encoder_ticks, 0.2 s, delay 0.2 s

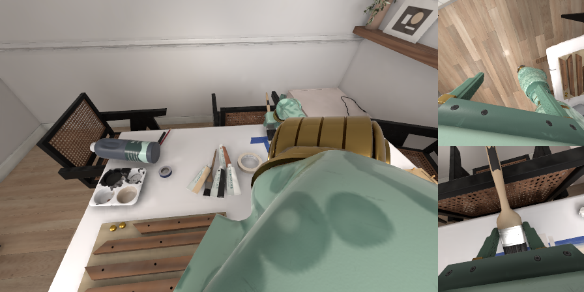R joints -13 45 52 60 59 -60 16, 215 -829 798, 31 -48 -82, -84 -55 1, 50. L joints 7 135 0 104 163 -94 38, 386 432 1182, 0 0 -100, 0 -100 0, 110. Torso joints 325. Base. Head -62 45. Camera 109 -72 1363, 33 -62 -71, -88 -47 0
1896,2560,2644,2736,2723,1361,2230,50,2122,3589,2043,3234,3897,977,2482,110,325,0,0,2048,1346,2564

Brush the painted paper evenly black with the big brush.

1895,2557,2645,2739,2722,1362,2231,40,2122,3589,2043,3234,3897,977,2482,110,326,0,0,2048,1346,2564
